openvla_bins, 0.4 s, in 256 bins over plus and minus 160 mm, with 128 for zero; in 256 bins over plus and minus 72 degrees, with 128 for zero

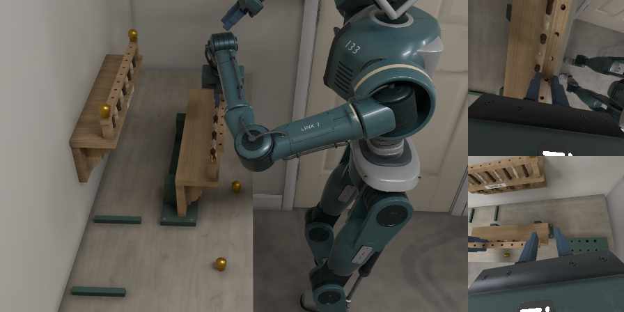R -22 -404 1580, -69 61 39, -14 -64 75, 32. L -30 -153 1457, -1 58 82, 100 3 -1, 21. Base. Camera 1094, 2 -77 -64

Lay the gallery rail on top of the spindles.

128 128 128 128 128 128 74 127 133 137 128 128 128 0 128 128 128
